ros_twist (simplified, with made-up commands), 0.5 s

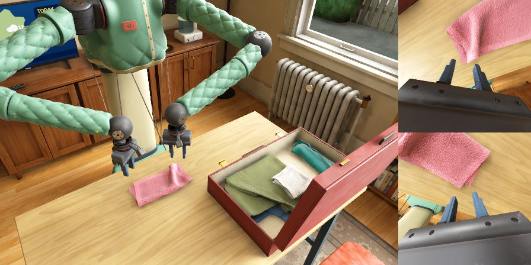R 611 -343 106, 0 0 -100, 57 -82 0, 34. L 647 -135 96, 0 0 -100, -66 -75 0, 40. Base. Camera 1410 -603 939, -62 47 -63, 60 80 1

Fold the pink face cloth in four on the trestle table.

right_twist: {linear: {x: -0.017, y: 0.041, z: -0.031}, angular: {x: 0.00, y: 0.00, z: -0.66}}
right_gripper: {position: 0.031}
left_twist: {linear: {x: 0.000, y: 0.000, z: 0.000}, angular: {x: 0.00, y: 0.00, z: 0.00}}
left_gripper: {position: 0.040}
cmd_vel: {linear: {x: 0.000, y: 0.000}, angular: {z: 0.000}}
